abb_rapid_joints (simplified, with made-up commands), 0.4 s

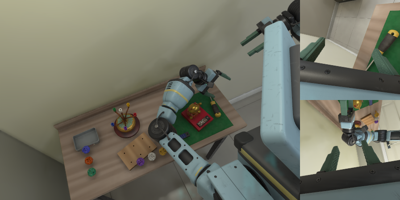R joints 104 39 -38 101 -76 89 -17, 508 -129 1180, 14 73 -66, -98 18 -1, 52. L joints 95 18 -68 78 -66 72 -132, 504 -57 947, -33 -75 -58, -12 64 -76, 110. Torso joints 408. Base. Camera 86 445 1769, 51 -15 -84, -38 -92 -7
T_ROB_R: MoveAbsJ [103.7,38.9,-37.8,101.0,-76.0,89.0,-17.2], v10, fine, tool0;
T_ROB_R: g_MoveTo 52.0;
T_ROB_L: MoveAbsJ [94.7,17.8,-67.7,77.7,-66.2,72.1,-132.0], v10, fine, tool0;
T_ROB_L: g_MoveTo 110.0;
Set_torso [407.7];
Set_base [0.0,0.0,0.0];

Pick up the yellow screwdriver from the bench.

T_ROB_R: MoveAbsJ [103.6,39.0,-37.8,101.0,-76.0,88.9,-17.3], v10, fine, tool0;
T_ROB_L: MoveAbsJ [98.7,8.5,-75.5,72.0,-82.6,82.9,-129.1], v200, fine, tool0;
